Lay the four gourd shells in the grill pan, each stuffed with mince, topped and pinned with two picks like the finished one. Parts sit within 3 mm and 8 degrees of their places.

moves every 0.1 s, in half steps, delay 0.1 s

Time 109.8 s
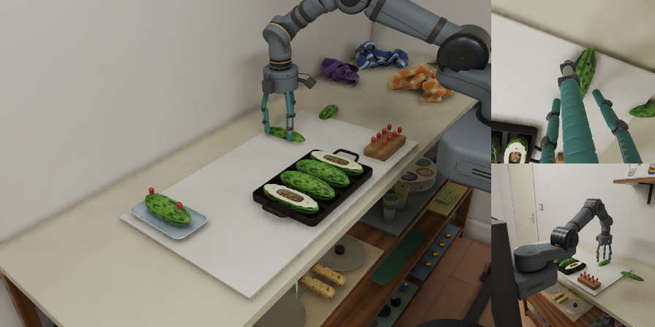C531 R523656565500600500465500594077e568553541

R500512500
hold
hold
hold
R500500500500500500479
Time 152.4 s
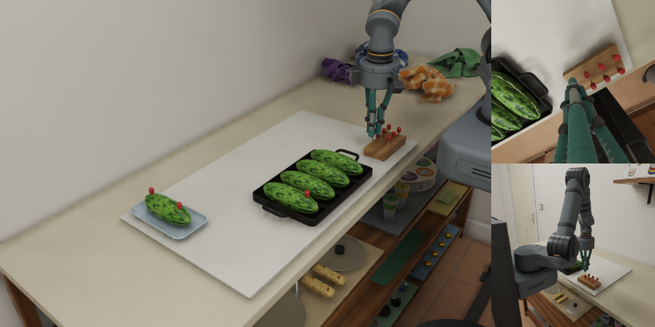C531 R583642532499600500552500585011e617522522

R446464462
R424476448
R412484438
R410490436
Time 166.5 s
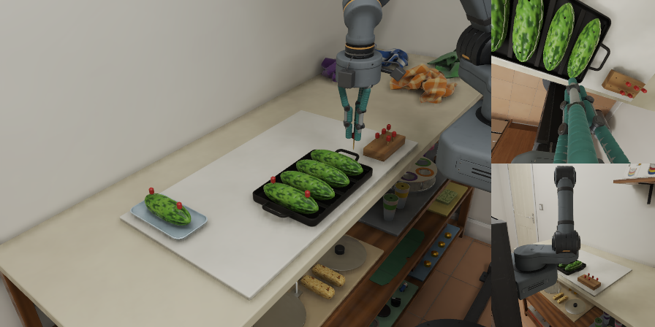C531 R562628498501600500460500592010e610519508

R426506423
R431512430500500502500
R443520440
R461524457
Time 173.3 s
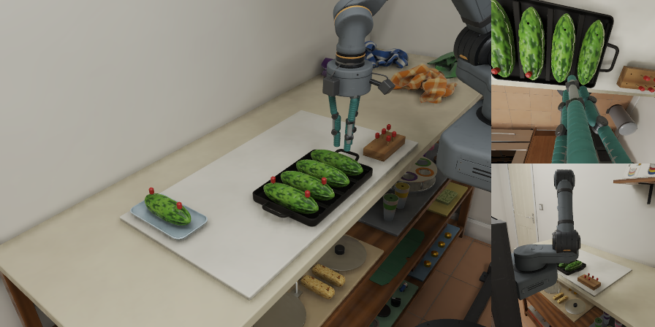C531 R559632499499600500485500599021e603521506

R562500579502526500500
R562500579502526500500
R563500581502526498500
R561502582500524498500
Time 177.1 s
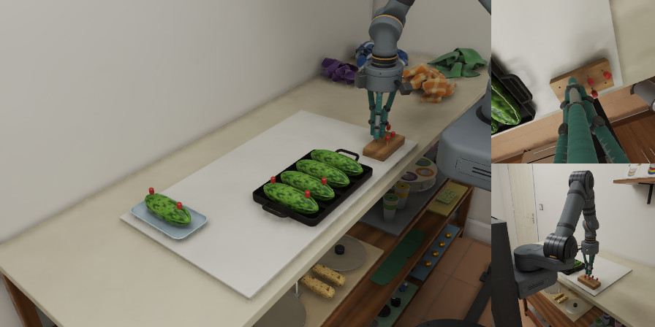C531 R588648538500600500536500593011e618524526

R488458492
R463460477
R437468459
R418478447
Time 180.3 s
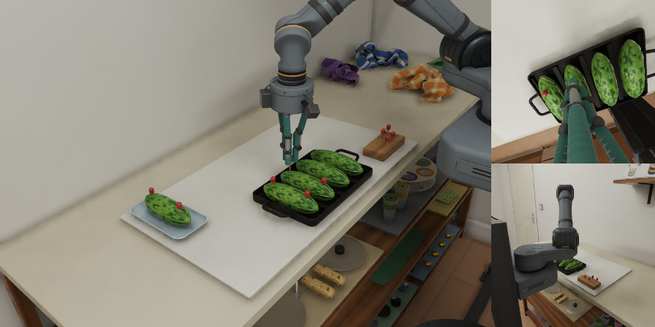C531 R524640494497600500536502593011e576536502

R500510500
R500512500
R500512500
R500510500
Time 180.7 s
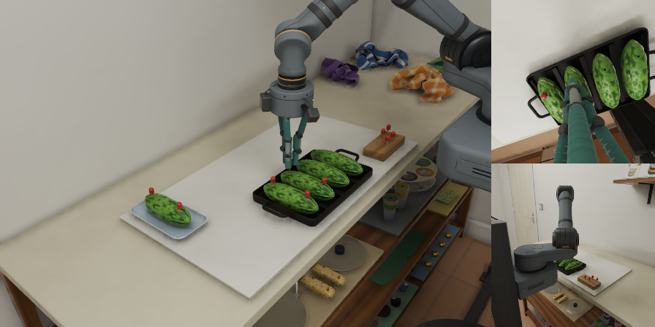C531 R524642494497600500536502593011e575537502

R500510500
R500510500
R500508500
R500506500
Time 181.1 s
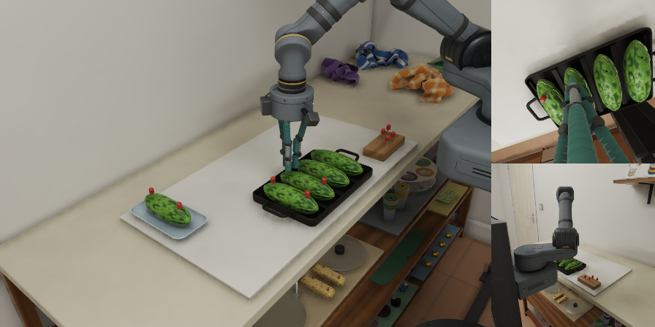C531 R524644494497600500536502593011e575538502

R500506500
R500506500
R500504500
R500506500
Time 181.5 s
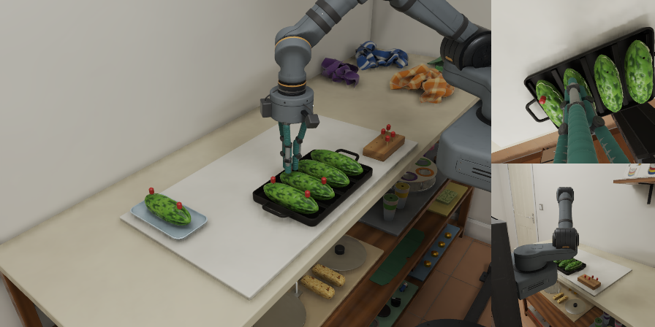C531 R524645494497600500536502593011e574538502

R500508500
R502510500
R502512500
R500500500500500500500
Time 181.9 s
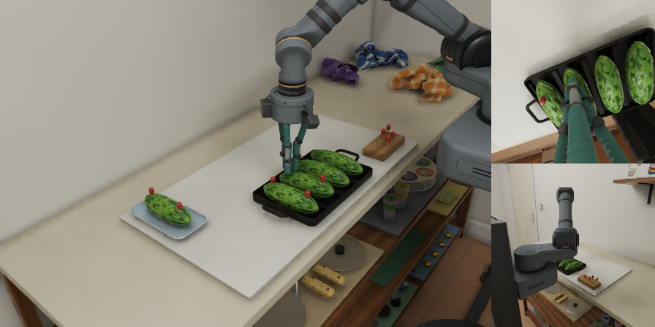C531 R523646494496600500536502593010e574539502

hold
hold
hold
hold
hold
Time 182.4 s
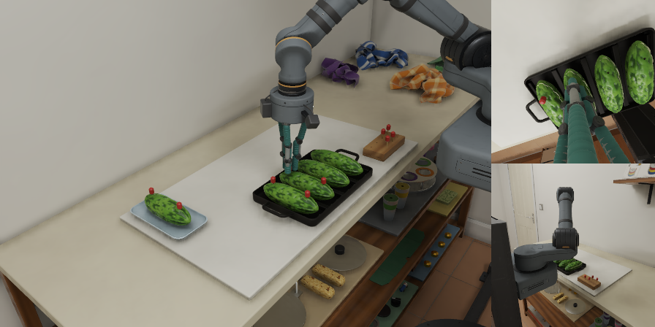C531 R523645494496600500536502593011e574538502

R502496500
R502494500
R502494500500500498500
hold
hold
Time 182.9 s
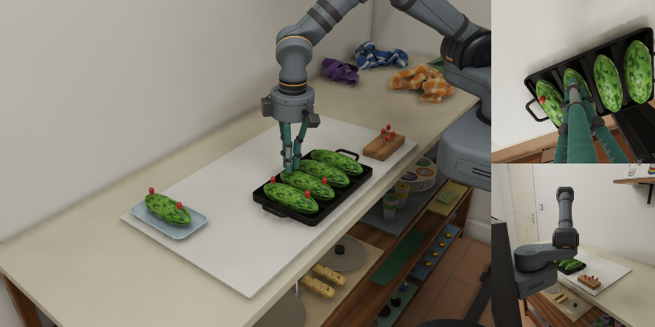C531 R524645494496600500536502593011e575538502

hold
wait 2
R500500502
R500504502
R500506502
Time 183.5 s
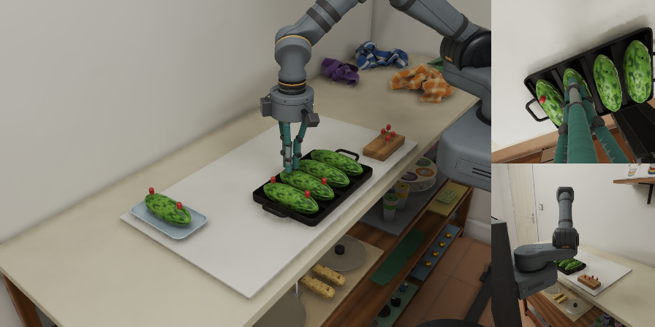C531 R524645494497600500536502593010e574538502

R500504500
hold
hold
R500500500500500502510
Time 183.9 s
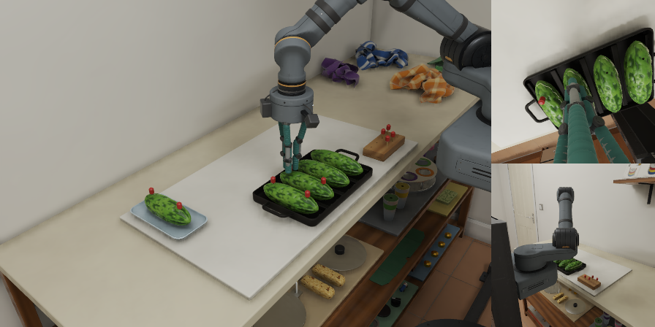C531 R524645494497600499536502593010e574538502

hold
R500500500
hold
R500492500
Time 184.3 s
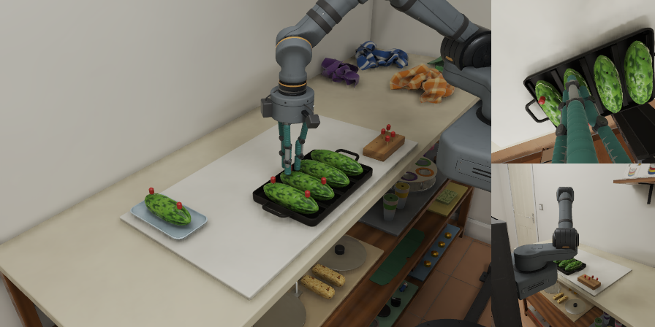C531 R524645494496600500536502593021e574538502

R500474500
R509458504
R525448513502500498500
R548450527
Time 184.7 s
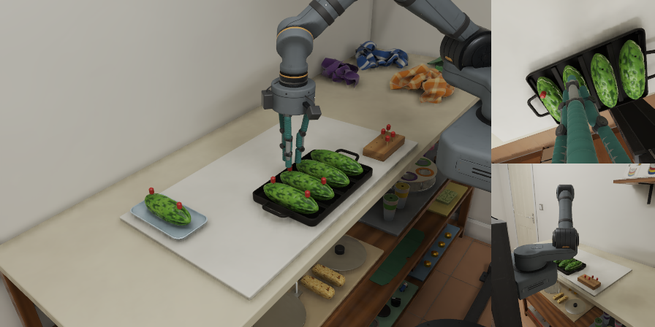C531 R525639494496600500536502593021e577535503

R573464541
R589480550
R594490551500500498500
R594496551
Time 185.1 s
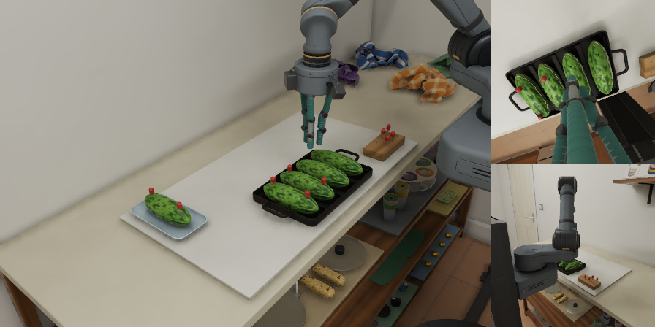C531 R541632503496600500536501593021e590527507

R594500551499500496500
R596500551
R596500553
R594500551
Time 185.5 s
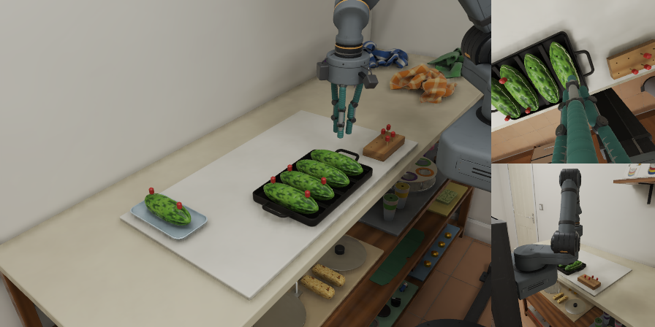C531 R559632513497600500536501593021e606521513

R594502551499500496500
R594506551
R594512551
R584522545
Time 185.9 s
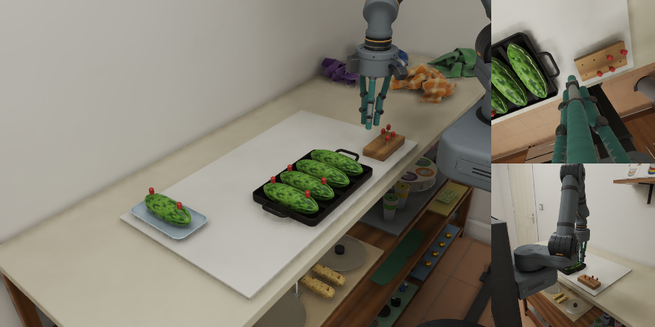C531 R581633526498600500536501593021e621517517

R566534536502500498500
R543538524501500496500
R521534512e492516512
R507522503
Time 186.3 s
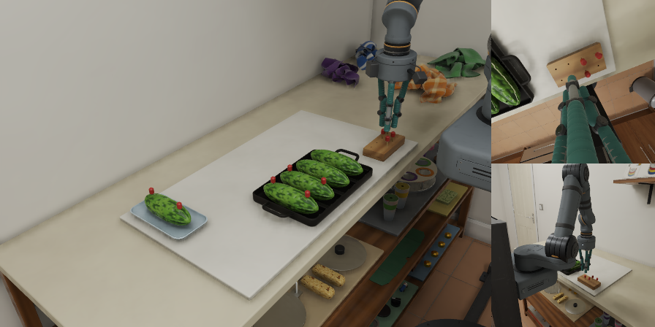C531 R594640533500600500536500593021e627518521

R502508500
R500500500
hold
hold
R500506498
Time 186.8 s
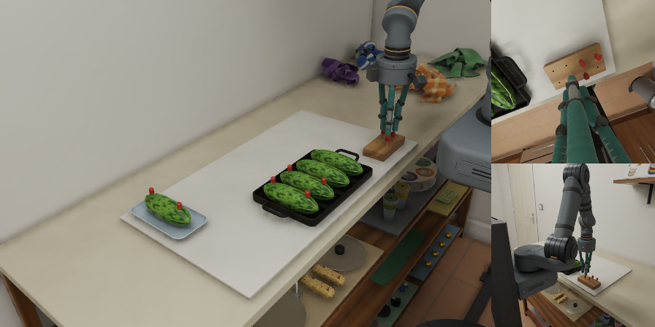C531 R594642533500600500536500593021e626519522

R500510498
R498516498
R500520498
R500522500
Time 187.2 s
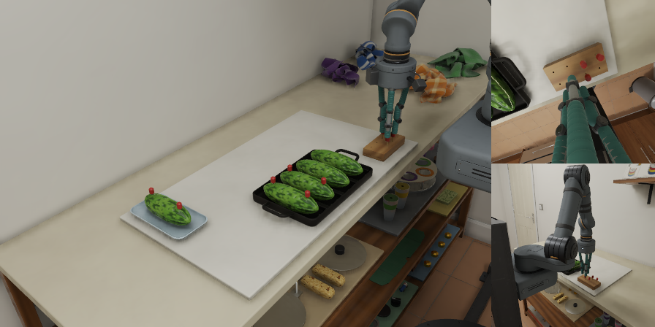C531 R594644533500600500536500593021e624520522

R502520500
R500516500
R500510500
R500504500
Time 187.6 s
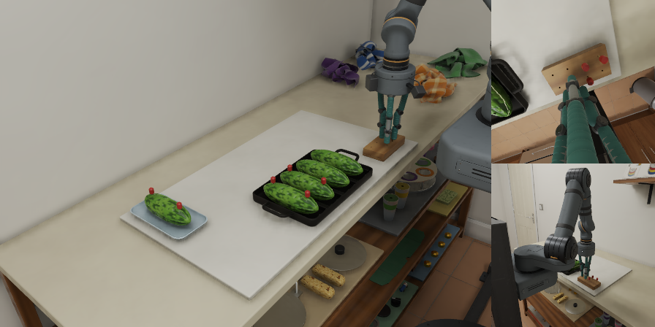C531 R594648533500600500536500593021e621523523

hold
hold
R500500500500500500487
hold
hold
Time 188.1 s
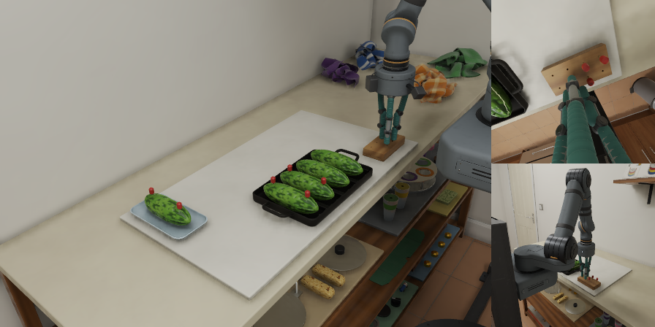C531 R594649533500600500536500593018e620523523

hold
hold
hold
R500494500500500500496
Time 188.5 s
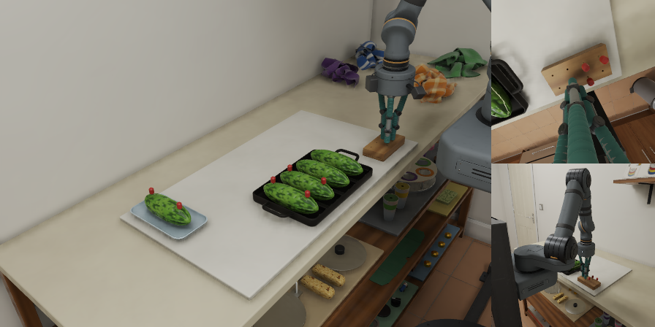C531 R594649533500600500536500593011e620523523

R500484500500500500504
R500470500
R500460500
R490458492
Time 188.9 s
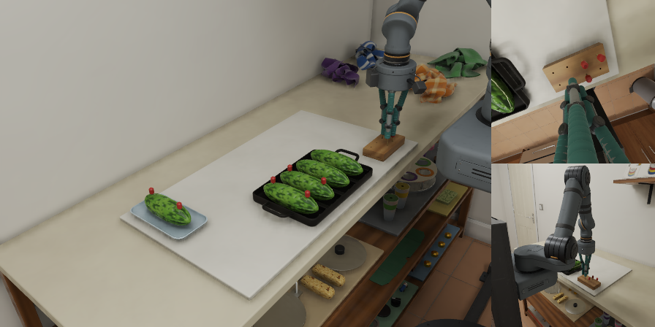C531 R594644533500600500536500593011e623521522

R475462474
R454468454
R439476439
R432482432
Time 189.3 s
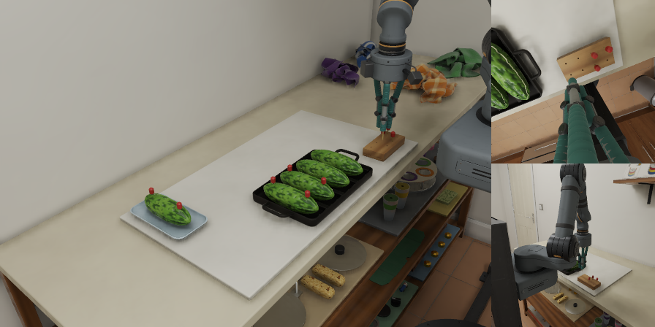C531 R589637527500600500536500593011e626517518

R431486428
R431488428
R431488428
R429490428
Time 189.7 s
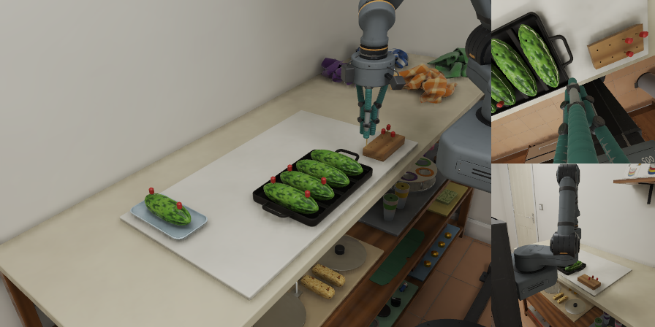C531 R575633512501600500536499593011e616518513

R429492428
R436498433
R444504444e462520473
R459510457e467520478
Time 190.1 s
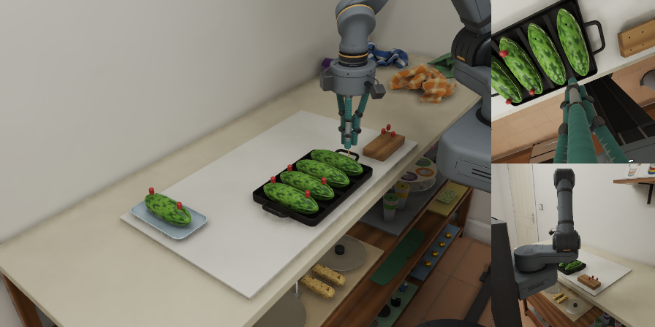C531 R558632495501600500536499593011e604520506

R479516476
R490516490
R495508497
R500500500500500502500
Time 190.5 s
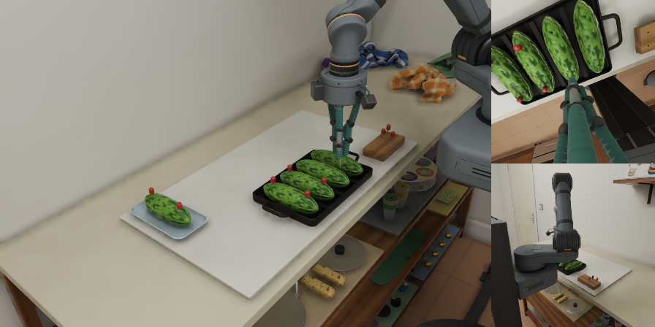C531 R554635490501600500536500593011e598524502

hold
hold
R500504500500500502500
R500508500501500504500
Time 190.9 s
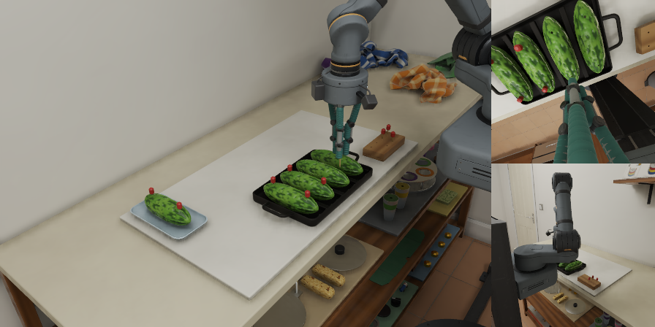C531 R554635490499600500536500593011e598524502

R502510500499500506500
R500510500
R500510502500500502500
R500512500
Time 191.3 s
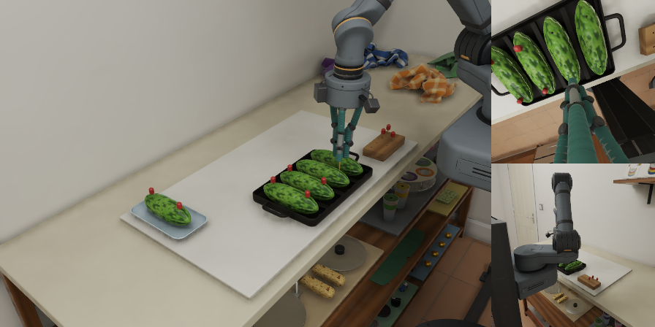C531 R554636490496600500536501593011e599524502

R500512498
R500510500
R500510500
R500510500
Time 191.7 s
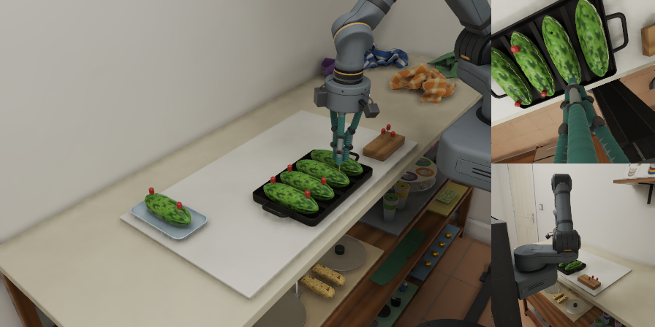C531 R554639490496600501536501593011e598525502

R500510500
R500510500
R500510500
R500510500
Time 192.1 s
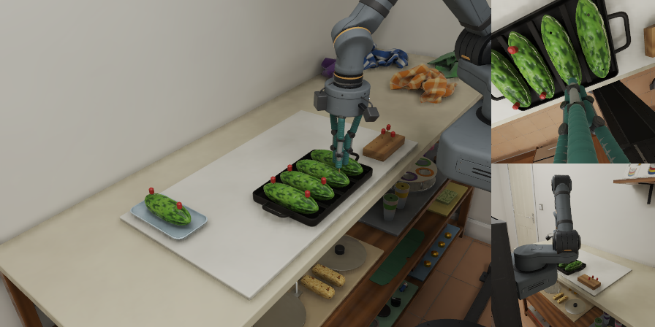C531 R554641490496600501536501593011e597526501

R500510500
R502510500
R502510500
R500510500
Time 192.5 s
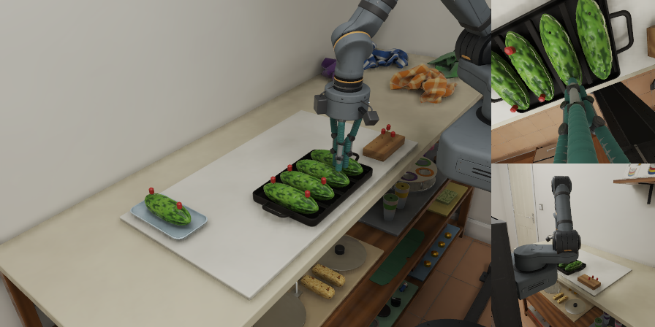C531 R554644490496600501536501593011e596527501

R500508500
R500506500
R500504500
R500506500
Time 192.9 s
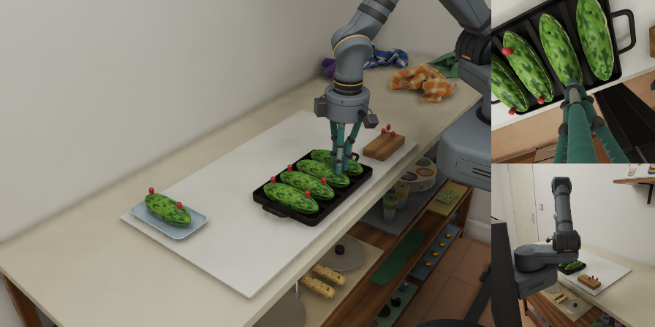C531 R554645490496600501536501593011e595528501

R500508500
R500508502
R498510502
R498500500
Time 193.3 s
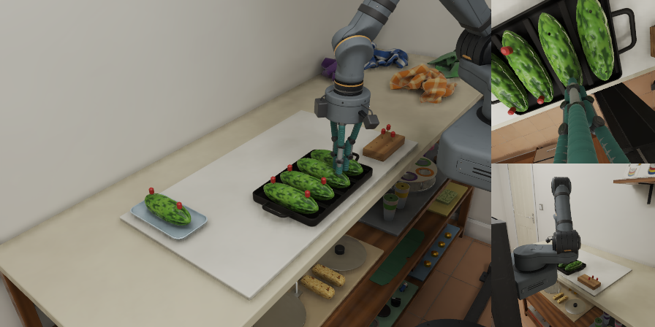C531 R554645490496600500536501593011e595528501

hold
hold
hold
hold
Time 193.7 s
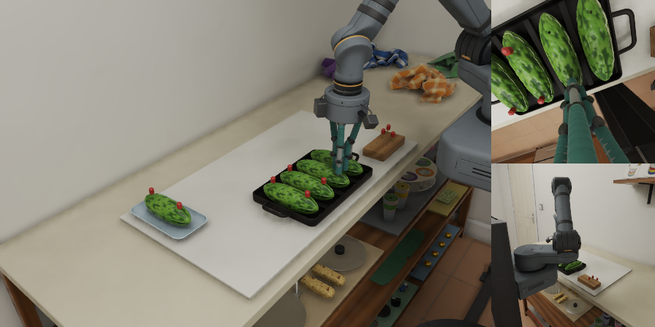C531 R554645490496600501536501593011e595528501

hold
R500496502
R500492502
hold
hold
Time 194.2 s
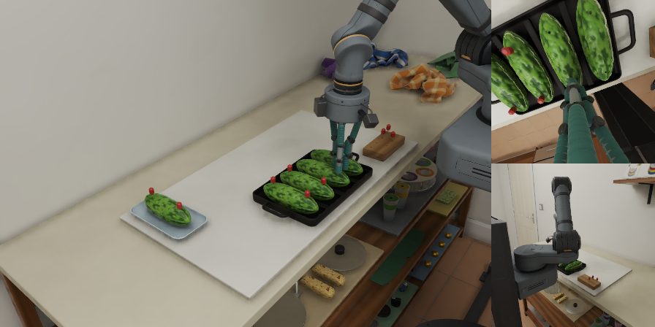C531 R554645490496600500536501593011e595528501

hold
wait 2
R500502500
R500506500
hold
